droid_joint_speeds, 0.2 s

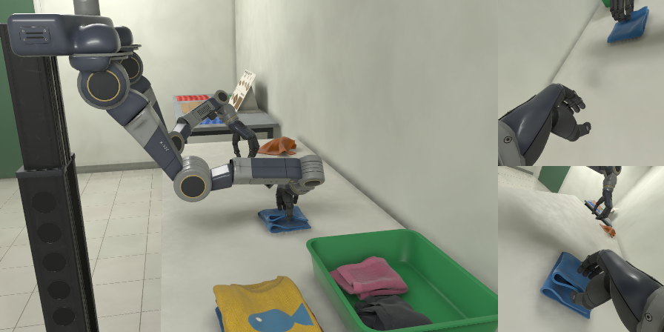R joints -6 40 10 47 42 -91 -96, 537 -44 849, -1 21 -98, -6 98 21, 40, tips 15 19 124, 21 74 125, 4 74 125, -13 74 122, -28 77 109. L joints 29 30 13 78 30 -97 -70, 492 385 902, 0 0 -100, -81 58 0, 29, tips 15 -25 124, 21 -69 126, 4 -69 125, -13 -70 122, -28 -72 109. Torso joints 649. Base. Camera 217 -1182 1377, 18 94 -31, 98 -19 -1

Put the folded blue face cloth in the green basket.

[-0.08, 0.03, -0.10, 0.27, -0.16, -0.11, 0.32, 0.51, 0.001, -0.017, 0.000, 0.000, 0.017, 0.001, 0.000, 0.020, 0.000, 0.000, 0.017, -0.004, -0.001, 0.020, 0.002, 0.00, 0.00, 0.00, 0.00, 0.00, 0.00, 0.00, 0.69, 0.000, 0.000, 0.000, 0.000, 0.000, 0.000, 0.000, 0.000, 0.000, 0.000, 0.000, 0.000, 0.000, 0.000, 0.000, 0.000, 0.000, 0.000, 0.00]
